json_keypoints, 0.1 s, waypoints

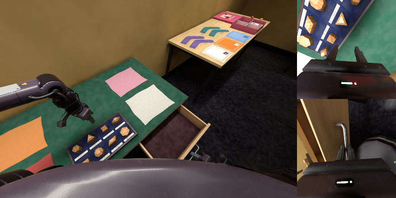R 230 -304 707, 53 48 -69, -51 -47 -72, 10. L 380 349 943, 0 0 -100, 30 95 0, 53. Base. Head 0 54. Camera 127 0 1507, 58 0 -82, 0 -100 0
{"right": {"points": [166.4, -362.3, 790.0, 238.0, -297.1, 717.5, 222.9, -311.0, 696.2]}, "left": {"points": [380.3, 348.4, 1062.7, 390.6, 383.4, 942.7, 368.9, 314.1, 942.7]}, "base": [0.0, 0.0, 0.000], "head": [0.001, 0.951]}

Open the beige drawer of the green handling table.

{"right": {"points": [156.4, -367.5, 790.5, 225.8, -305.5, 714.0, 215.4, -314.8, 699.7]}, "left": {"points": [380.0, 348.4, 1062.9, 390.3, 383.3, 942.9, 368.7, 314.0, 942.9]}, "base": [0.1, 0.0, 0.000], "head": [-0.001, 0.950]}
